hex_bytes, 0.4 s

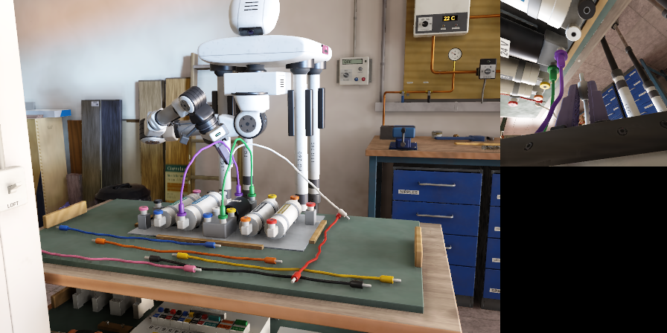R -75 248 1430, 44 87 20, -40 -1 91, 13. Base. Camera 429, 0 18 98, 100 2 0

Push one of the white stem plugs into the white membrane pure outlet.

A4D7F09657D86167B9FFF800800800
